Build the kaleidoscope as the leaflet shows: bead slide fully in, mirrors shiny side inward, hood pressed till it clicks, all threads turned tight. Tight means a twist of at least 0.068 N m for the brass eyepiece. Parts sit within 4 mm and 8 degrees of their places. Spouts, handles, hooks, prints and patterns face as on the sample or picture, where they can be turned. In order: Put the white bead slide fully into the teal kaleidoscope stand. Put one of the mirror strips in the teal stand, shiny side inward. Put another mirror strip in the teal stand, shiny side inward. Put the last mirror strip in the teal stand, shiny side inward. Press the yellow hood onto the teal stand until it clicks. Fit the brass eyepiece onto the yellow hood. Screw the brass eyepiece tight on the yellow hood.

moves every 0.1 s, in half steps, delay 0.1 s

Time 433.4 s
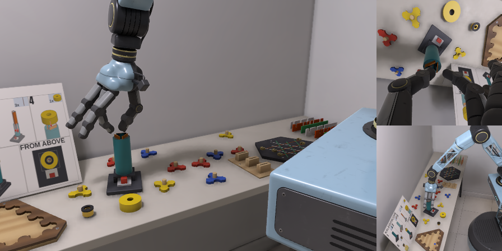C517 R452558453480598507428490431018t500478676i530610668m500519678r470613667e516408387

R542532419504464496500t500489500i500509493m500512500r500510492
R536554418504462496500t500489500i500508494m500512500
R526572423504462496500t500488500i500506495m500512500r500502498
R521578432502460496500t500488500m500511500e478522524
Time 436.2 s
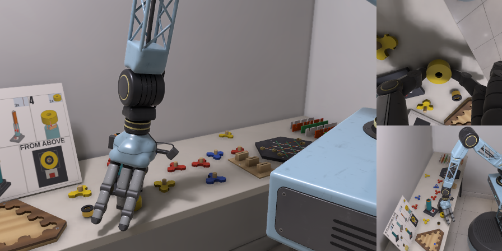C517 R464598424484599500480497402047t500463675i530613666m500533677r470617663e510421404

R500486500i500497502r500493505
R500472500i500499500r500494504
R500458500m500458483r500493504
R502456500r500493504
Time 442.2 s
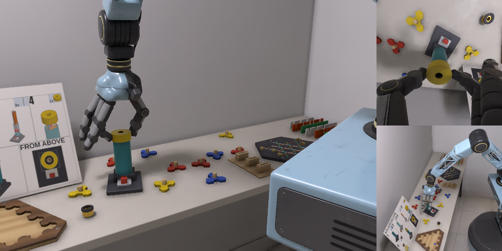C517 R453565457492599513417500444047t500463675i530602674m500533677r470595677e502415379

R500498498
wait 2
R500500500t500522494i500505497m500467489
R500502500t500507499i500502499m500488498
Rt500499500i500501500m500500501
Ri500499500m500501500
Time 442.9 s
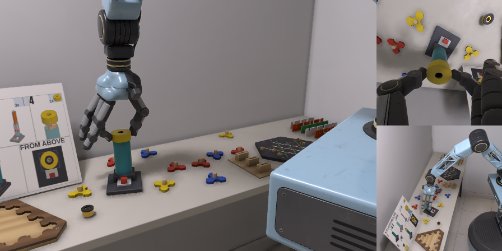C517 R453565457491599513417500444048t500462675i530603674m500534678r470595677e502415379

R500500500
R500494500i500497502m500499499
R500472500t500499500i500501500m500501500r500505497
R500450496500498500500i500502499
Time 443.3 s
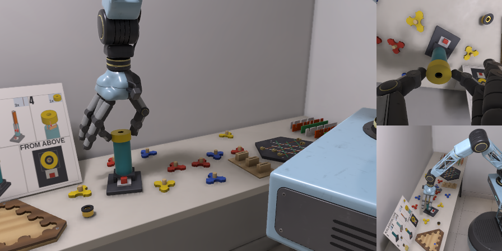C517 R453565457492599513417500444052t500460675i530601674m500536678r470595677e503414378

R500444480500486498500i500505497m500501500
R498458462500472496500t500501500i500509494r500512494
R496476442499464494500i500511493m500501500r500518489
R493488430499462494500t500500501i500515489m500501500r500518488e519480472
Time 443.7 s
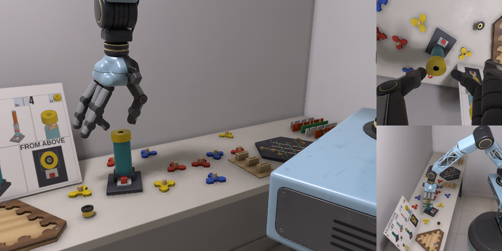C517 R453554452491599512425502434053t500460675i530607671m500537678r470606671e510407373

R490502423497462494500i500510493r500513490e509488473
R488514425497462494500i500507495r500509493
R489526433497462494500i500507494
R486534439497464494500i500506494r500503498
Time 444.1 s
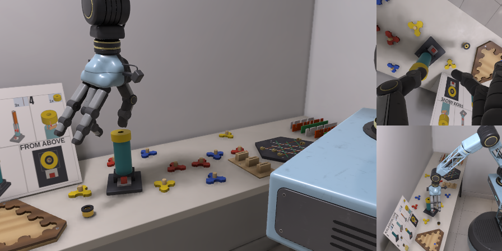C517 R451556436493599509447504415054t500460676i530619662m500537678r470623658e511406369

R482542445497464494500
R481548452495462494500i500504497
R480550460495462494500
R478550466496462496500i500504496r500502498
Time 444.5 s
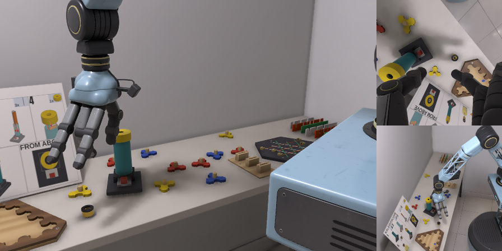C517 R447565425495600505472504404054t500460676i530622659m500537678r470623659e507409371

R479550468496464496500
R479548472496464496500
R481546476496462496500e472530519
R482542480496462496500
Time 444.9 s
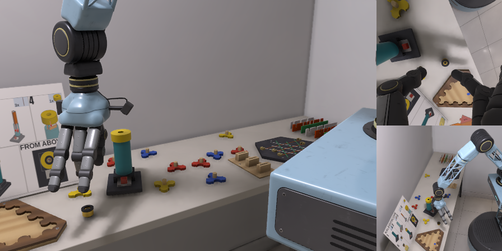C517 R443575418498600502500502400054t500460676i530625657m500537678r470623659e501416375

R484534484496464498500
R489528489494466499500
R495518494496474498500
R498510496496482498500
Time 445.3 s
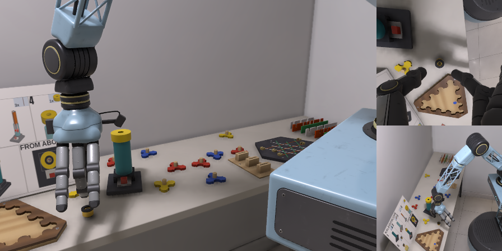C517 R440582415500600498523498403054t500460676i530625656m500537678r470623659e498419379

R498504498498490500500
hold
R502500500500500500500
hold
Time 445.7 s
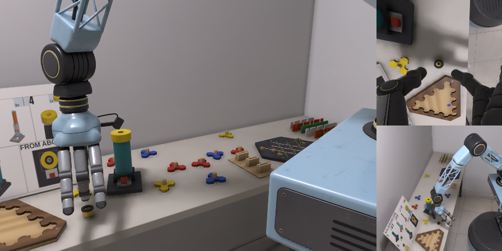C517 R439584415501600497532497405054t500460676i530625656m500537678r470623659e497421381

hold
hold
R500520500t500504500m500497501r500502498
R500540500t500505500m500496501
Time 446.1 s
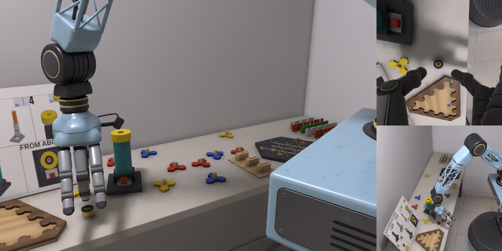C517 R440584414501600497532497405054t500460676i530625656m500537678r470623659e497421381

R498550502t500506500m500495500
R500546502t500506500m500494500e475530507
R502538500t500508500m500492500e478526504
R500532498t500510500m500490500
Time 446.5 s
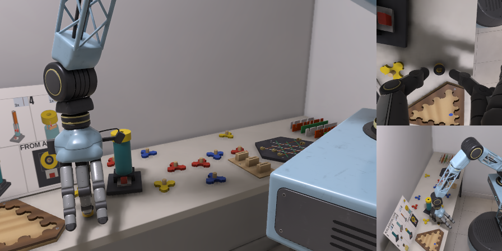C517 R440595414501600497532497405039t500468676i530625656m500530678r470622660e492428384

R500518500t500512500m500489500
Rt500512500m500488500
Rt500502499m500498499
Rt500505497i500496503m500489495r500501499
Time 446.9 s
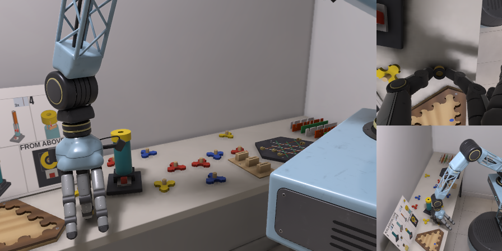C517 R440597414501600497532497405022t500477677i530625656m500522680r470622660e491429385

Rt500511495i500493506m500480491r500497502
R500498500t500516493i500492506m500475489r500494505
R500486500i500492506m500477491r500493506
R500470500t500516494i500492506m500477491r500495504
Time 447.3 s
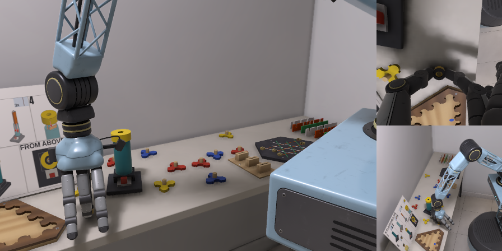C517 R439596414501600497532497405020t500477675i530616663m500520677r470614666e491429384

R500458500i500492505r500495503
R500454500i500492505r500496503
R500462502i500492505
R502472500i500493504r500501499
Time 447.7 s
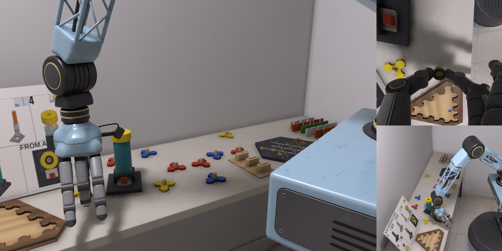C517 R440587414501600497532497405020t500477675i530607670m500520677r470607671e495423382

R500486500i500493504
Ri500493504
hold
Ri500494503
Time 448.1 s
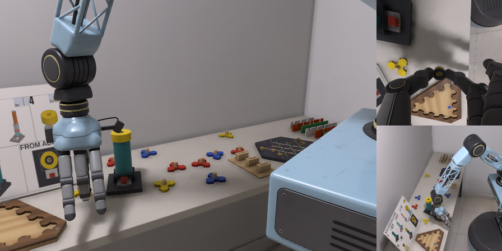C517 R439586414501600497532497405020t500477675i530599674m500520677r470604673e496422382

R502496504
R506482519502498498500
R510462539506494495500
R516440555507490493500e517478486
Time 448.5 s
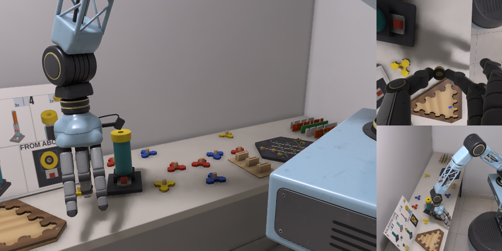C517 R441582419502600499533498406020t500477675i530595676m500520677r470603673e498420382

R517426565509486491500
R517420569509486489500
R519418570509486489500
R521422572509486489500
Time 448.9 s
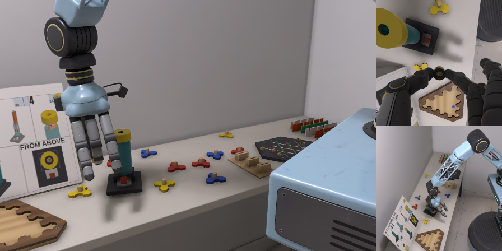C517 R444568431508600504542501409020t500477675i530595676m500520677r470603673e502416380

R524430578511486489500
R527450586509488487500e507498507
R529468588509488487500e497506512
R523490570507488489500e491512513
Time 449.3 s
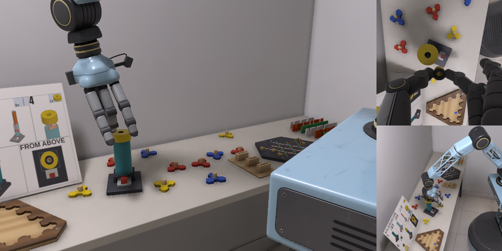C517 R450555448515598512550502414020t500477675i530595676m500520677r470603673e507413381

R515502547507490491500
R508508523
hold
hold
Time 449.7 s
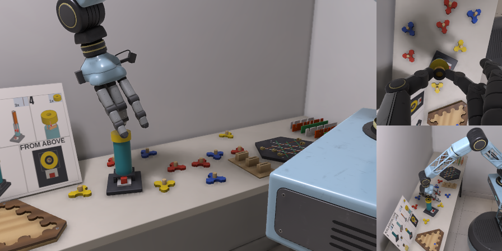C517 R453555457520597516555503417020t500477675i530595676m500520677r470603673e505415384

hold
R498508498
R500514500
R500518500
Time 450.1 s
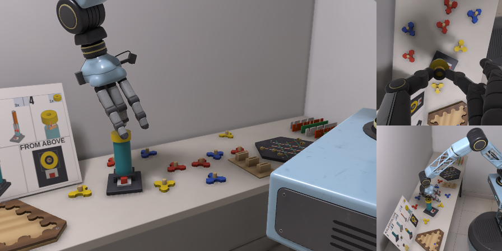C517 R453556457519597516555503417020t500477675i530595676m500520677r470603673e504415384

R500516500500500498500
R500512498
R498508498
R498504498498500502500
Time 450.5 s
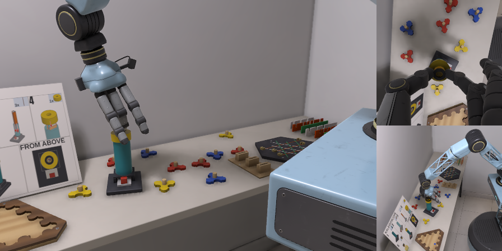C517 R452559457520597516555502417020t500477675i530595676m500520677r470603673e502417385

R498502498496500504500
R500500502493500511500
R504500504490500517500
R509500505486500522500e551480547
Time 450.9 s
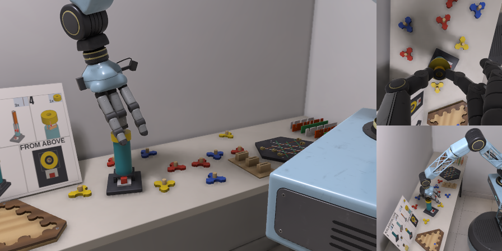C517 R452560457514598512555502417020t500477675i530595676m500520677r470603673e506416388

R506500503486500522500e558482558
R504500504486500518500e559488562
R504502504485500514500e552494561
R502500504491500509500
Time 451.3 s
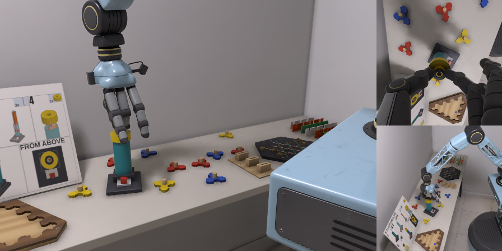C517 R453560457501600502555501416020t500477675i530595676m500520677r470603673e517413400

hold
hold
R500500500498500500500
R500500500498506500500
